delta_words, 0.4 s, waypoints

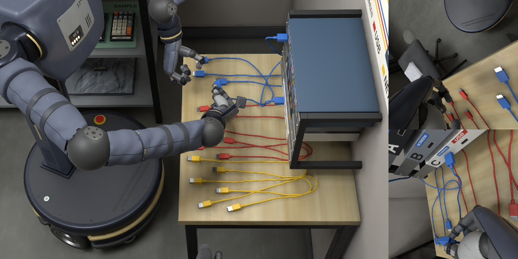R 29 1285 974, -27 12 96, 64 76 9, 0, tips 16 38 124, 16 57 125, 7 46 63, -10 42 56, -22 42 51. L -28 1287 1026, 77 60 -21, 63 -68 37, 19, tips 17 -23 106, 17 -71 107, 6 -44 74, -10 -40 66, -21 -39 60. Camera 1394, -2 84 55, 100 3 0

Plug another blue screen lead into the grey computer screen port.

R right 21 up 7 near 7 tipaway 6 cw 15 tipleft 7 open 1t503533483i507468482m500499500r500500500l501499501 L right 2 down 15 away 19 tipnear 7 ccw 14 tipleft 8 close 1t500501501i500500500m500500500r500500499l499500500
